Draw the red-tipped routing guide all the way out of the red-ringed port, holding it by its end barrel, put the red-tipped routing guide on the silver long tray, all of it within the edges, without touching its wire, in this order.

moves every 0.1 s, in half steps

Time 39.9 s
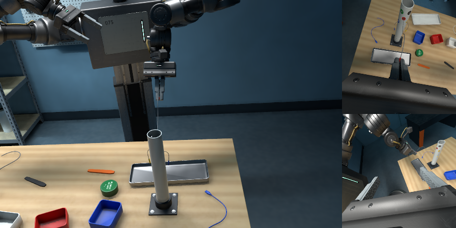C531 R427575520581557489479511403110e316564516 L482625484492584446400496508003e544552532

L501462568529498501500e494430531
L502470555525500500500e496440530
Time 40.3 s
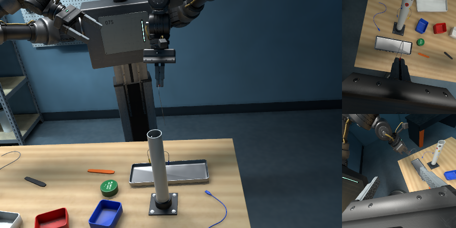C531 R427575520581557489479511403110e316564516 L482619494493591459400495506003e543540538

hold
hold
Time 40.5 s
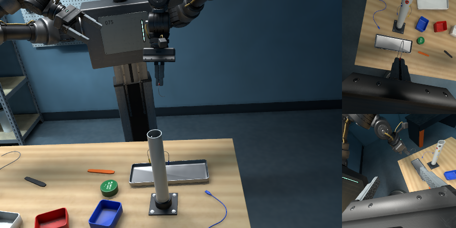C531 R427575520581557489479511403110e316564516 L482619495492591460400494506003e543539538

hold
hold
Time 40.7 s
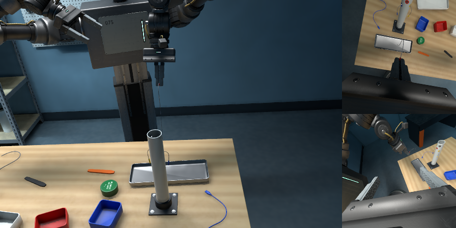C531 R427575520581557489479511403110e316564516 L482619494492591460400494506003e543539538

hold
hold
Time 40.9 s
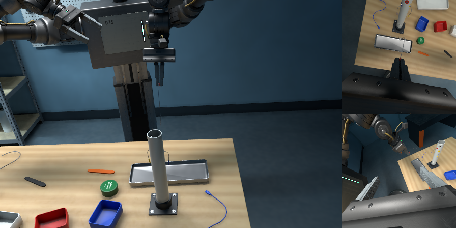C531 R427575520581557489479511403110e316564516 L482619495492591460400494506003e543539538

hold
hold
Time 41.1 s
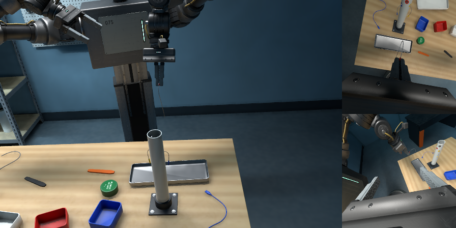C531 R427575520581557489479511403110e316564516 L482619495492591460400494506003e543539538

hold
hold
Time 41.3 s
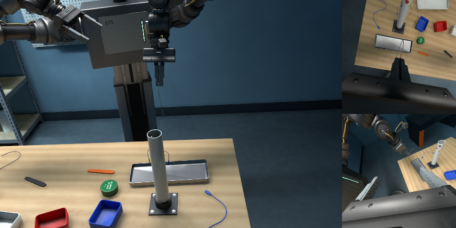C531 R427575520581557489479511403110e316564516 L482619495492591460400494506003e543539538

hold
hold
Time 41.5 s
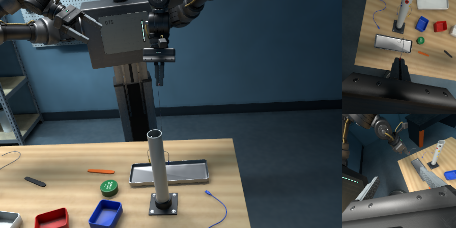C531 R427575520581557489479511403110e316564516 L482619495492591460400494506003e543539538

hold
hold
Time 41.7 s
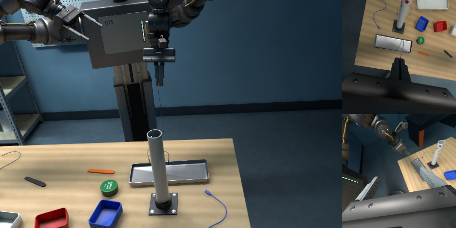C531 R427575520581557489479511403110e316564516 L482619495492591460400494506003e543539538

hold
hold
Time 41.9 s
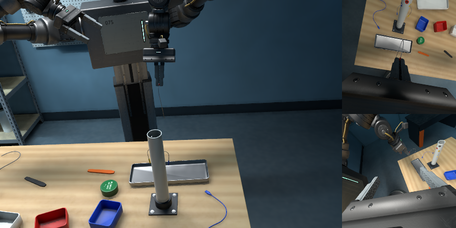C531 R427575520581557489479511403110e316564516 L482619495492591460400494506003e543539538

L497504497499504498500
L489510490499508496500
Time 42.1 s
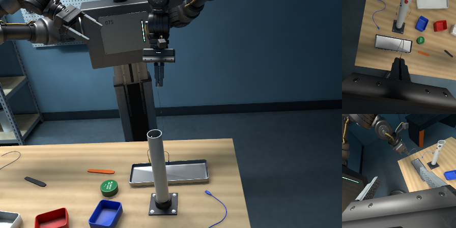C531 R427575520581557489479511403110e316564516 L481620494492591460400495508003e543539538

L480522480498514494500
L472530474498522492500
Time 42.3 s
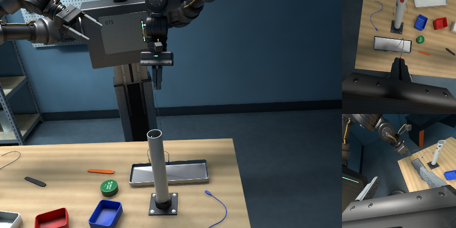C531 R427575520581557489479511403110e316564516 L479622492492591460401498515003e541541536

L464538466498528492500
L459542463497530490500
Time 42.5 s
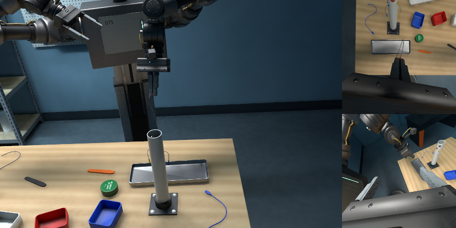C531 R427575520581557489479511403110e316564516 L475627488491592461403501525003e538544533

L459544461497532490500
L459542461497532490500
